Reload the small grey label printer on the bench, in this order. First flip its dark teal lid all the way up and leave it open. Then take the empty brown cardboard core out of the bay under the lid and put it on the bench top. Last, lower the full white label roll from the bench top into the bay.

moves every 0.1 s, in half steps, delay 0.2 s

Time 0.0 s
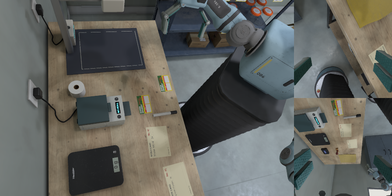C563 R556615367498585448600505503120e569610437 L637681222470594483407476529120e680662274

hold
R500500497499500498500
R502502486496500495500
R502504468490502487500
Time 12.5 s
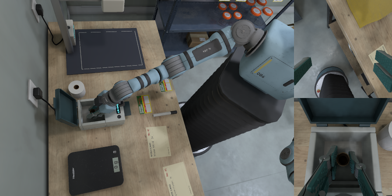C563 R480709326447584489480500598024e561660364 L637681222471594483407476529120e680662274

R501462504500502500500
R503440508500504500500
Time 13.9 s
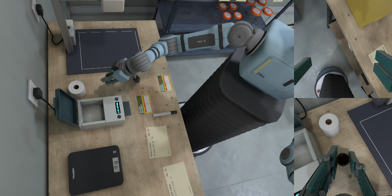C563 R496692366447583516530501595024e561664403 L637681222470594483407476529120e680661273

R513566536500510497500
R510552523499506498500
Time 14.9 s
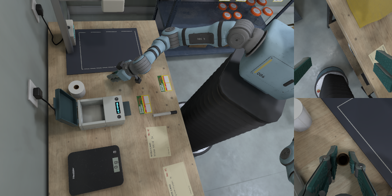C563 R500709376450584523541500591024e565667411 L637681222470594483407476529120e680662274

R500516500
R502510499
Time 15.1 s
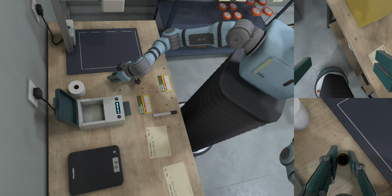C563 R499712376450584523541500591024e566669410 L637681222470594483407476529120e680662274

hold
R500502500499500498524
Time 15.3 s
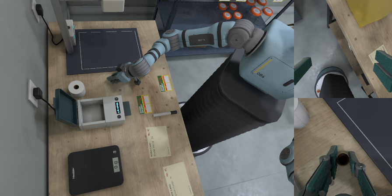C563 R499713376450584523541500591024e566669410 L637681222470594483407476529120e680662274

hold
R500500500500500500500
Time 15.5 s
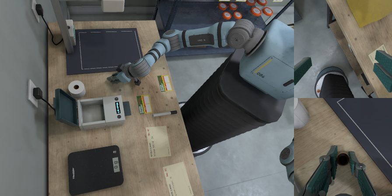C563 R500713376450584522541500591026e566670410 L637681222470594483407476529120e680662274

hold
hold
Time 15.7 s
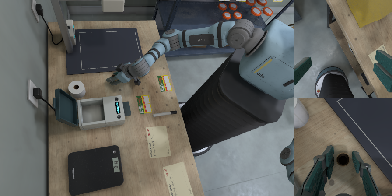C563 R499713376451584522541500591048e566669410 L637681222470594483407476529120e680662274

hold
R503486500500498500500
R503470498500496500500
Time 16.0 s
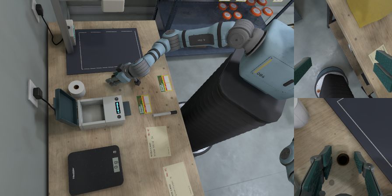C563 R500713376450584522541500591048e566670410 L637681222471594483407476529120e680662274

R500446497500490500500
R494428492501484502500
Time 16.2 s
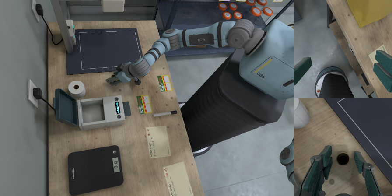C563 R500712376450584522540500592048e566669410 L637681222471594483407476529120e680662274

R475420484500478503500
R451418477500472503540
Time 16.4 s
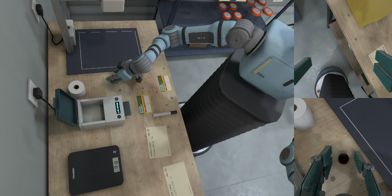C563 R500705376449584520536500593048e564666412 L637681222471594483407476529120e680662274

R432422472500466503540
R423426467501464504540
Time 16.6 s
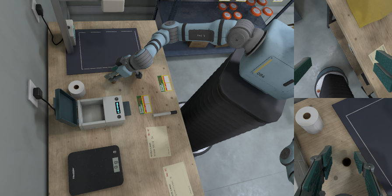C563 R495695373446583514525500597049e560659413 L637681222470594483407476529120e680662274

R417426464501462507538
R416428462501460507500
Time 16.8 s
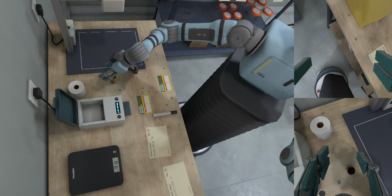C563 R487687370445583507512500599078e558657408 L637681222470594483407476529120e680662274

R415430463499460508500
R417434466499462508500
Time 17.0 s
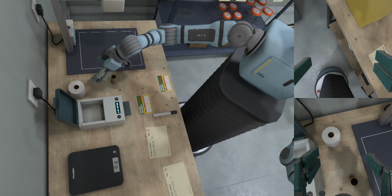C563 R478680366444583499498500600098e555655400 L637681222471594483407476529120e680662274

R432446472500470510500
R455462479500480510500
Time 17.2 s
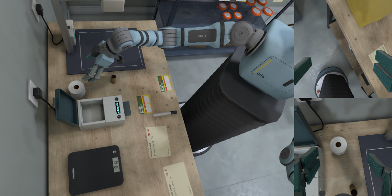C563 R470674362444582490484501599098e552649392 L637681222471594483407476529120e680662274

R476478489501490507500
hold
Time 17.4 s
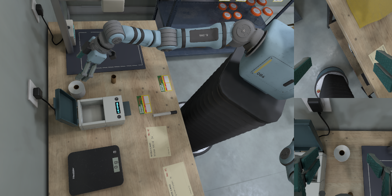C563 R465670360443581485476501597098e551644386 L637681222471594483407476529120e680662274

hold
hold
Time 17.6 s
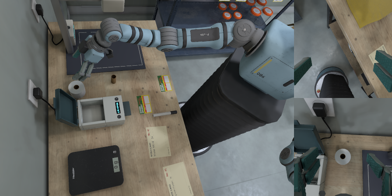C563 R464669359443581484474500597098e551643385 L637681222471594483407476529120e680662274

R500500500
R500508500e501510502 L500508500e500508500
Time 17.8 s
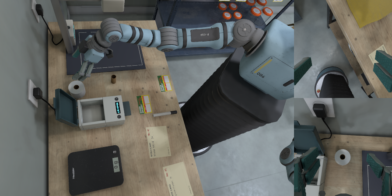C563 R464669359442580485475500597098e551643385 L637681222470594483407476529120e680662274

R500522500e500524500 L500522500e500522500
R500536500e500538500 L501538502e500538500
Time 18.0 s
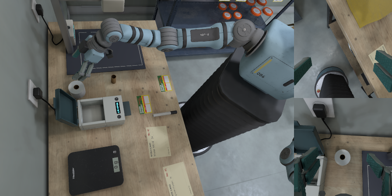C563 R463669359442580485475500597098e551643385 L637681222470594483407476529120e680662274

R500548500e501548502 L500548500e501548502
R500556500e502552503 L500554500e501552502
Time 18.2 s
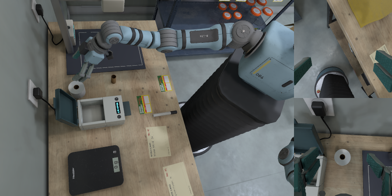C563 R463672359442580485475500597098e551645386 L637684222471594483407476529120e680664274

R500554500e501552502 L502552499e501550502
R502546499e501546502 L502546499e500546500
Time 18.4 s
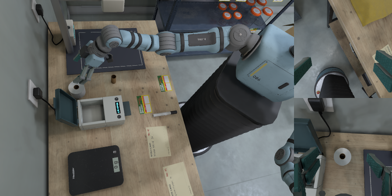C563 R463679359442580485475500597098e551653386 L637692222471594483407476529120e680671274

R503540500e500544500 L500542500e500544500
R503540500e500544500 L501542502e500544500
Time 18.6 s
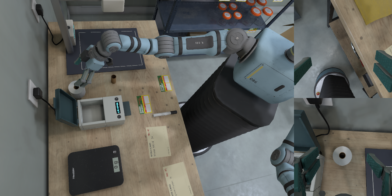C563 R463683359442580485475500597098e551655386 L637695222471594483407476529120e680674274

R500540500e500542500 L501540502e500542500
R500542500e500542500 L500542500e500542500
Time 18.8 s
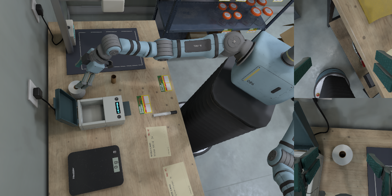C563 R464689359442580485475500597098e551662386 L637701222470594483407476529120e680681274

R500538500e500540500 L500540500e499540498
R500532500e499536498 L500532500e498536497
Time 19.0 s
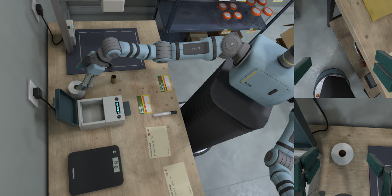C563 R463692359442580485475500597098e551665386 L637704222470594483407476529120e680683274

R500520500e498526497 L502520499e498526497
hold
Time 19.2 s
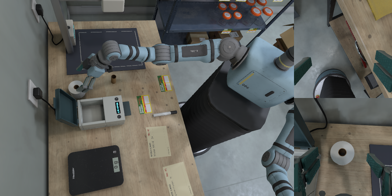C563 R463696359442580485475500597098e551669386 L637709222471594483407476529120e680687274

hold
L501500502
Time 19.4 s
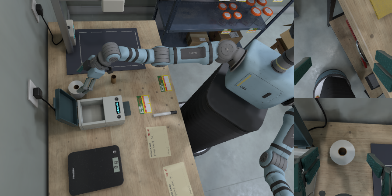C563 R463698359442580485475500597098e551672386 L637710222470594483407476529120e680690274

hold
hold
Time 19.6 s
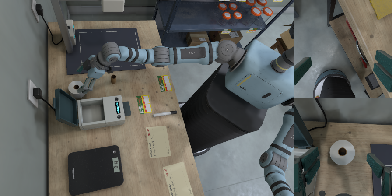C563 R463697359442580485475500597098e551672385 L637710222470594483407476529120e680690273

R496508498
R489516496 L500500500
R479528493500500503500
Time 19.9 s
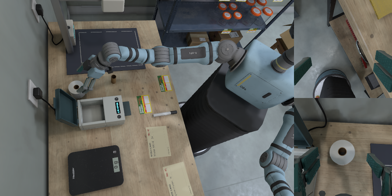C563 R463698359442580485475500597098e551672385 L637710222470594483407476529120e680690273

R474540493
R479542493500500503500
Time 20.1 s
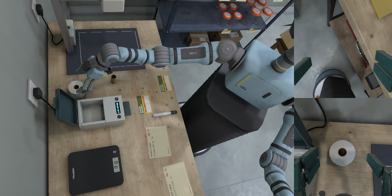C563 R462700359442580485475500597098e551671383 L637710222470594483407476529120e680690273

R488538494
R496528498500500503500
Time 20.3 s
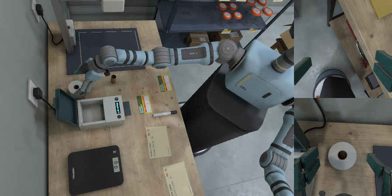C563 R459704358442580484474500597098e550669381 L637710222470594483407476529120e680690274

R500518500
hold
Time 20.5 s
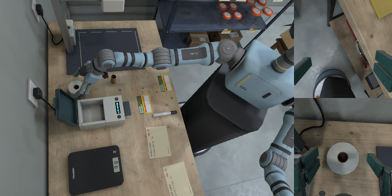C563 R458707357441579484474500597098e550669380 L637710222470594483407476529120e680690274

hold
R500500500
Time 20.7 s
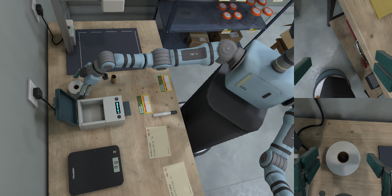C563 R458709357441579484474500597098e551670380 L637710222470594483407476529120e680690273

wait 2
R500500500500500500462
hold
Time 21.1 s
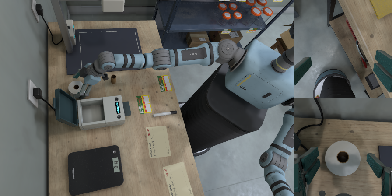C563 R458710357440579484474500597098e551670380 L637710222471594483407476529120e680690273

hold
hold
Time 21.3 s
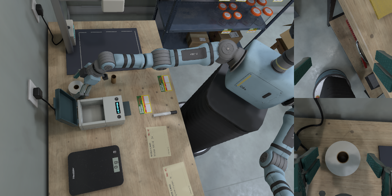C563 R458710357440579484474500597096e551670380 L637710222471594483407476529120e680690273

hold
hold
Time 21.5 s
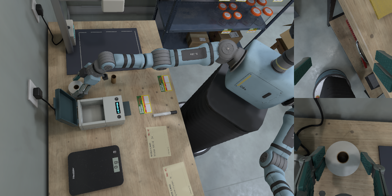C563 R458710357440579484474500597071e551670380 L637710222470594483407476529120e680690273

R500498500
R500488500
R503474500
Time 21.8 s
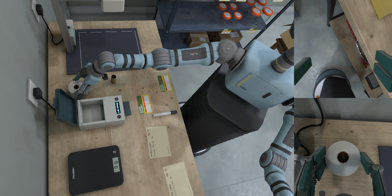C563 R458710357440579484474500597071e551670380 L637710222470594483407476529120e680690273

R506450501500498500500
R510430497500494500500
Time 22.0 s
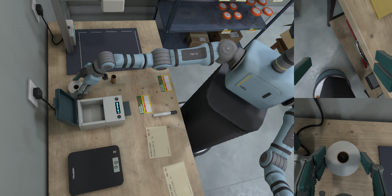C563 R458709357441579484474500597071e551670380 L637710222471594483407476529120e680690274

R525414490500488500500
R538412483500482500500
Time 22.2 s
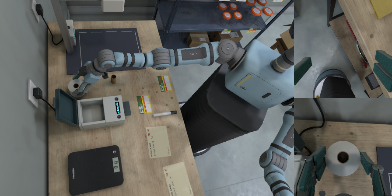C563 R459703357441579484473500596071e550668381 L637710222471594483407476529120e680690274

R545424477500474500500
R546442468499470498500
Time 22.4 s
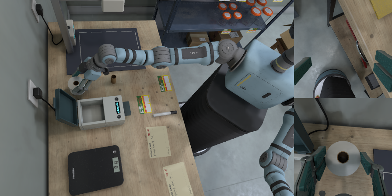C563 R460696356441579482470500596071e550668382 L637710222471594483407476529120e680690274

R543462458499466498500
R540480448499462498500
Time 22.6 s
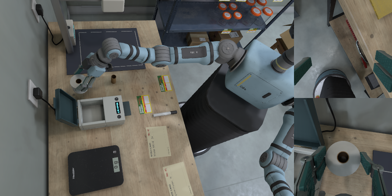C563 R465688354443579477462499593071e550668383 L637710222471594483407476529120e680690274

R534494437498460501500
R531502432498460501500
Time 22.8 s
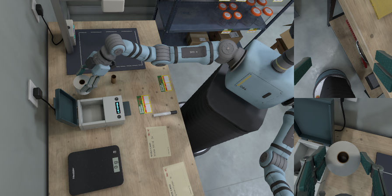C563 R470684350446579471452499588071e550668384 L637710222471594483407476529120e680690274

R524508427499462498500
R520512423499462498500
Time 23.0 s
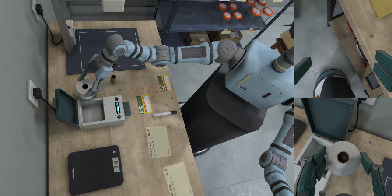C563 R473683344450579464440499580071e550669383 L637710222471594483407476529120e680690274

R513510436500472500500
R508506455500482503500
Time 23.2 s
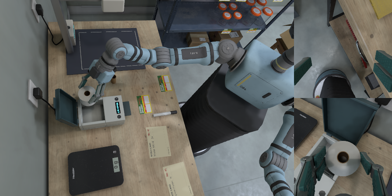C563 R476685335458579455427500569071e550666377 L637710222471594483407476529120e680690274

R504502476498490501500
hold
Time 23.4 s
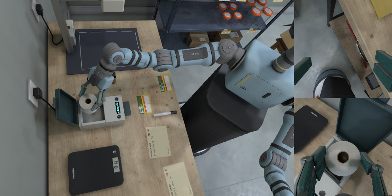C563 R477686329462579452422500563071e551665375 L637710222471594483407476529120e680690274

hold
hold
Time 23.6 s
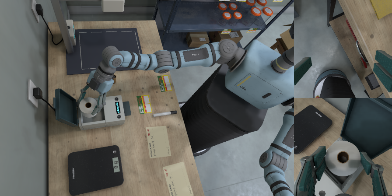C563 R478687326464579450419500559071e551664373 L637710222471594483407476529120e680690274

hold
hold
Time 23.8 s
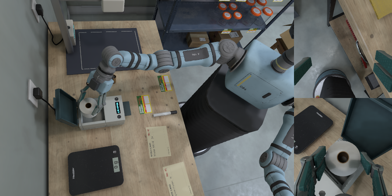C563 R478686326464579450419500559071e551664373 L637710222471594483407476529120e680690274

R501506502504500499500
R501516502506498498500
R500532500505498496500
